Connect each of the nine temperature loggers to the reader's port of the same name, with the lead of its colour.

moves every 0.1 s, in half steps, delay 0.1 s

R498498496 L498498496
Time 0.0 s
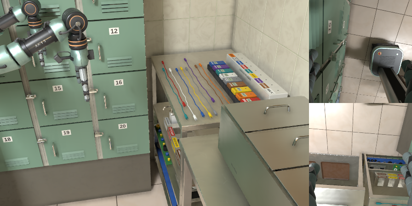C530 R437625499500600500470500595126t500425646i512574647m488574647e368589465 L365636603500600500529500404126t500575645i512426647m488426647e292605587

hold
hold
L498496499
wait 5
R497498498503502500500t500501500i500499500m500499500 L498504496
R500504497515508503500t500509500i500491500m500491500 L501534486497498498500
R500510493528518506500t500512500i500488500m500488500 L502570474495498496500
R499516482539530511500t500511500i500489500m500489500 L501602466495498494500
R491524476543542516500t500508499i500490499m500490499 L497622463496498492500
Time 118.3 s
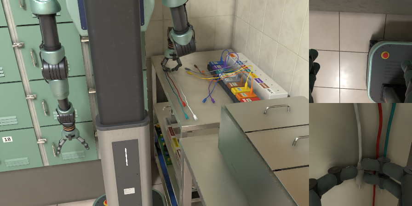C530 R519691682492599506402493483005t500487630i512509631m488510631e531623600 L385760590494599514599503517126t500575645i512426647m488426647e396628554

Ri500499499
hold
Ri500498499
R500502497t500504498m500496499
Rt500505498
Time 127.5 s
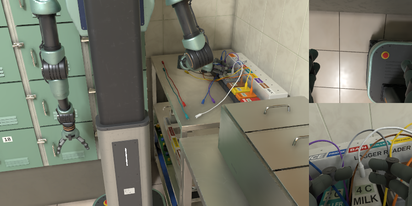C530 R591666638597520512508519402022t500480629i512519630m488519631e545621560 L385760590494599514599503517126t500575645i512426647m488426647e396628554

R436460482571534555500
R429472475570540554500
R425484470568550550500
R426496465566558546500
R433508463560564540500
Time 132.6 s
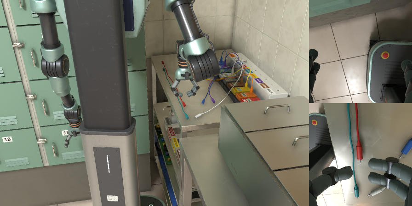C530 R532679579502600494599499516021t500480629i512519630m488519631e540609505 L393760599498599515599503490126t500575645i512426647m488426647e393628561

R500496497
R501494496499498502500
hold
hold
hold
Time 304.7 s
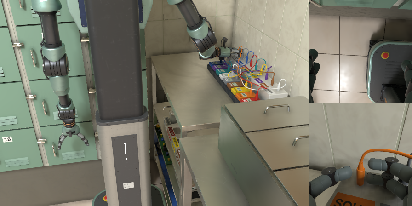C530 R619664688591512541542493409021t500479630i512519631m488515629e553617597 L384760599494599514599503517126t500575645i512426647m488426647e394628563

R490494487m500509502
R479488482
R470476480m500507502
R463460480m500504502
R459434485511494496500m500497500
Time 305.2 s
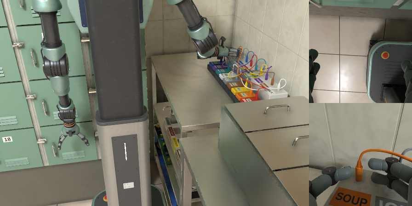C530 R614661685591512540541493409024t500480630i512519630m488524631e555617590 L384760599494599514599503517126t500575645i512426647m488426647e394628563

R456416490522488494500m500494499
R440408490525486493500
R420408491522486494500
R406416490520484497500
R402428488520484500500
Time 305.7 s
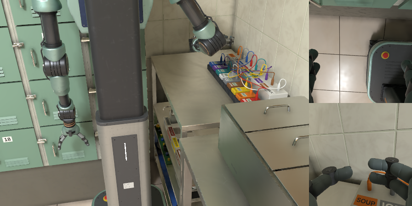C530 R597639683586500552551507414022t500480630i512519630m488519631e559614577 L384760599494599514599504517126t500575645i512426647m488426647e394628563

R415440487518484503500
R434454489515484503500
R463474493509490502500
hold
hold
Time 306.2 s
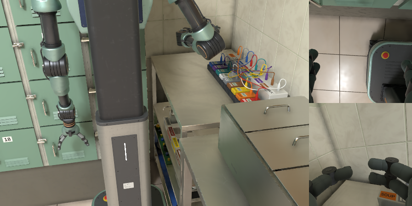C530 R580627681579496561561518423022t500480630i512519630m488519630e556614571 L384760599494599514599503517126t500575645i512426647m488426647e394628563

hold
hold
R498498499
R497498500
hold
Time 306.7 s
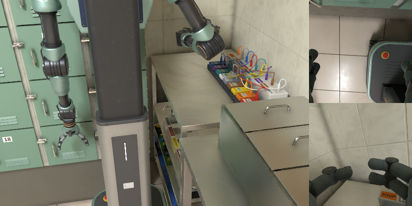C530 R580627681579496561561518423022t500480630i512519630m488519630e556615571 L384760599494599514599503517126t500575645i512426647m488426647e394628563

R498500499
hold
hold
hold
hold
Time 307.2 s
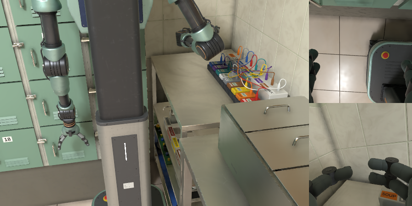C530 R579627681579496561561518423022t500480630i512519630m488519630e556615571 L384760599494599514599503517126t500575645i512426647m488426647e394628563

hold
hold
hold
hold
hold
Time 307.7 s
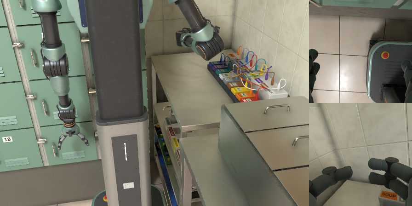C530 R579627681579496561561518423022t500480630i512519630m488519630e556615571 L384760599494599514599503517126t500575645i512426647m488426647e394628563

done
